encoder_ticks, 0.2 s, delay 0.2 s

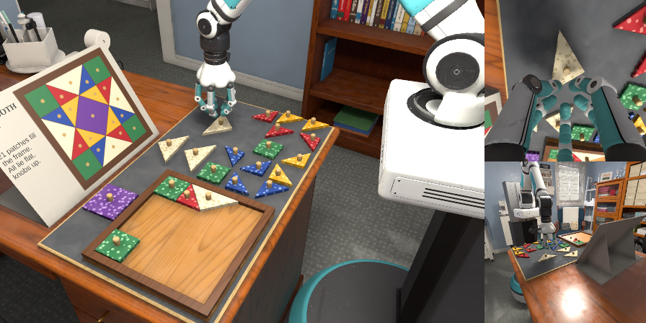R joints 16 43 96 0 41 -145, 605 -158 92, 0 0 -100, -62 79 0, 28, tips 0 -22 147, 21 -7 147, 13 18 147, -13 18 147, -21 -7 147. Torso joints 686. Base. Camera 241 770 704, 23 -74 -63, -95 -30 1
2233,2539,3139,2050,2511,403,28,0,-22,147,21,-7,147,13,18,147,-13,18,147,-21,-7,147,686,0,0,2048

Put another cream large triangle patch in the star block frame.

2259,2558,3118,2045,2517,375,28,0,-22,147,21,-6,147,13,18,147,-13,18,147,-21,-7,147,686,0,0,2048
